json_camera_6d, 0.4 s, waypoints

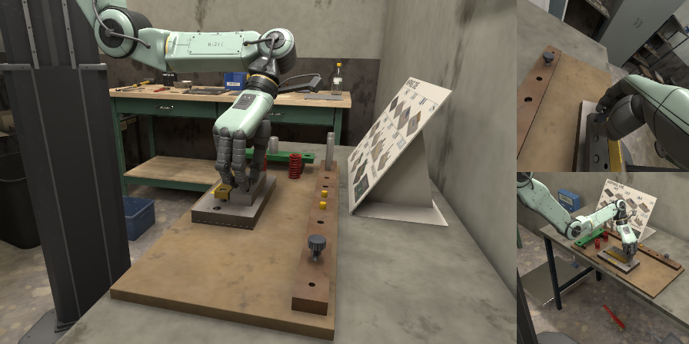R -23 11 654, -2 94 33, -61 25 -75, 23, tips 19 34 149, 31 76 150, 7 76 150, -13 51 67. Base. Camera 321, 2 -94 -33
{"arm": {"position": [-0.023, 0.011, 0.654], "rotation": [0.794, 0.212, -0.569, -0.607, 0.253, -0.753], "gripper": 0.023, "thumb": [0.019, 0.034, 0.149], "index": [0.031, 0.076, 0.150], "middle": [0.007, 0.076, 0.150], "ring": [-0.013, 0.051, 0.067]}, "base": [0.000, 0.000, 0.000]}

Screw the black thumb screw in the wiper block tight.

{"arm": {"position": [-0.025, 0.013, 0.654], "rotation": [1.000, 0.004, 0.026, 0.023, 0.327, -0.945], "gripper": 0.033, "thumb": [0.019, 0.030, 0.149], "index": [0.031, 0.082, 0.150], "middle": [0.008, 0.082, 0.150], "ring": [-0.013, 0.048, 0.078]}, "base": [0.000, 0.000, 0.000]}
